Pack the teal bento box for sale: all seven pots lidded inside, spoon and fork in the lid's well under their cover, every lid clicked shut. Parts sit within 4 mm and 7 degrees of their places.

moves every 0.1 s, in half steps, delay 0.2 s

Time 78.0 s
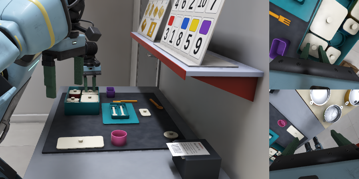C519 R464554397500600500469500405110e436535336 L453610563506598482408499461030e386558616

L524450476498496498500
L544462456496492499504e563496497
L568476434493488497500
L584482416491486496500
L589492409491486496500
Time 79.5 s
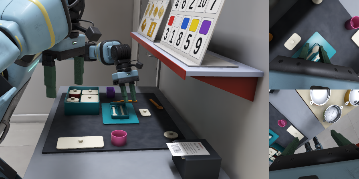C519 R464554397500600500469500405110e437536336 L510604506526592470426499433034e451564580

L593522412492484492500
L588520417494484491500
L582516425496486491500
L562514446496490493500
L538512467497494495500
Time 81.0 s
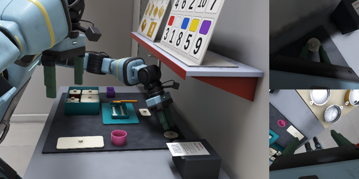C519 R464554397500600500469500405110e437536336 L545615475540587471441501420034e464569542

hold
L500502500
L500500500
L500500500500500500466
hold
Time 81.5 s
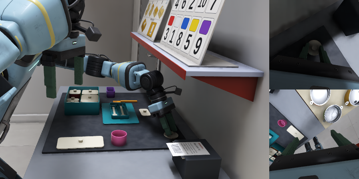C519 R464554397500600500469500405110e437536336 L546619474540587471441501420034e464571538

hold
hold
hold
hold
L498488498500502500500
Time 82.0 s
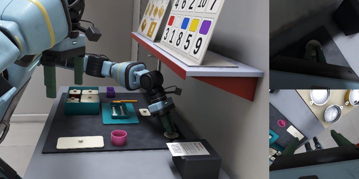C519 R464554397500600500469500405110e437536336 L546619474540587471441501420015e464571538

L491474496500506500500
L469464488500520500500e499482525
L442460478500538500500e498486537
L413460466500558500500e495496542
L388464457500574500500e492502541
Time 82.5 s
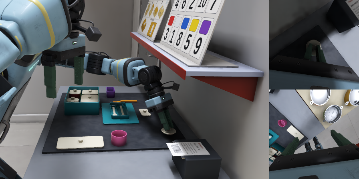C519 R464554397500600500469500405110e437535336 L542613472537587467432501427015e465569541

L377468453498580500500e494502530
L376476455498580500500
L380484459500578500500
L391490462500572502500
L418496473500552502500
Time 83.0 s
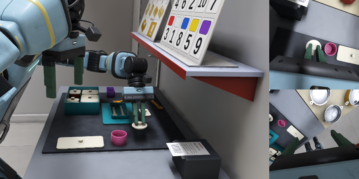C519 R464554397500600500469500405110e437536336 L511604460508587450401501487015e463569550

L449498482498532502500
L476498493498516502500
L493500497500506500500
hold
hold
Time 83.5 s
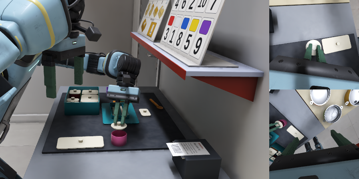C519 R464554397500600500469500405110e437536336 L496603455489586451402500522015e463571547

L502518502502500500500e498500502
L503536503
L502534502
L500526502
L502526500502500500500
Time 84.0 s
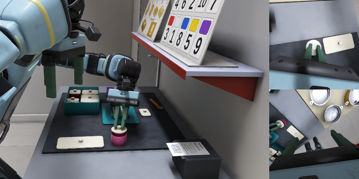C519 R464554397500600500469500405110e437536336 L496609455489587452403500523015e463573547

L500532500
L500528500
hold
hold
L498504502
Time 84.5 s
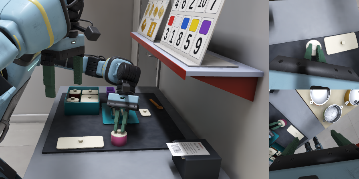C519 R464554397500600500469500405110e436535336 L496611455489586451403501523015e463574547

L494480510
L482460529502504502500
L464450551500510500500e493476551
L447454575500516500500e482482576
L436460594500520500500e471488590
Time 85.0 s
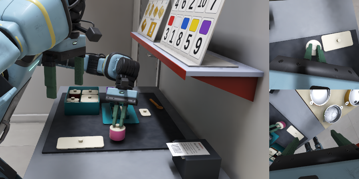C519 R464554397500600500469500405110e437536336 L493605459488587453403500525015e463572550

L430468603500520500500e461494594
L429472606500520502500e455500592
L426478604500522502500e448500589
L426482604500522502500e441496587
L429486606500522502500e434496584
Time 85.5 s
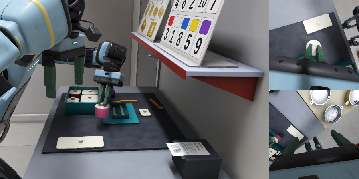C519 R464554397500600500469500405110e436536336 L474595488479587455410501543015e451569579

L429490606500522502500e427496579
L429492606500522502500e420496575
L429494606500522500500e413494570
L429496606500522500500e402490568
L428498604500520502500e398486559
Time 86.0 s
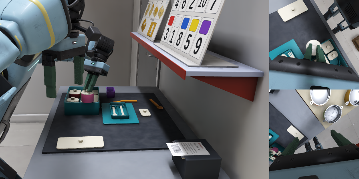C519 R464554397500600500469500405110e436535336 L456592514471587460419500558015e435568597

L433498598500520502500e400482548
L440500589500518502500
L455500567500514502500
L472500543502510500500
L488498519
